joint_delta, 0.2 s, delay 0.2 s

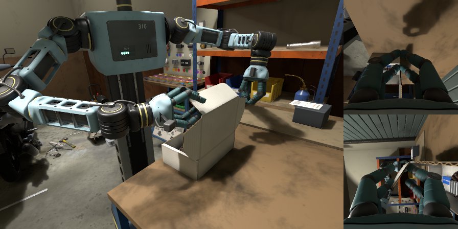R joints 43 43 -63 94 -27 36 -96, 496 10 1082, 17 99 -2, -4 -1 -100, 21, tips 19 -18 131, 19 19 131, -19 18 131, -19 -23 132. L joints 38 74 -42 108 -92 81 43, 441 319 1009, 7 -25 -97, 97 26 0, 0, tips 18 6 131, 19 -7 132, -19 -8 131, -19 5 131. Torso joints 795. Base. Camera 867 -290 1257, -79 47 -39, 53 85 -6

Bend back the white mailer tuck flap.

R435465560466504543365484t500499500i500495499m500501500r500517495 L501499500499499501500500t500496498i500506497m500505498r500494497 B500500500
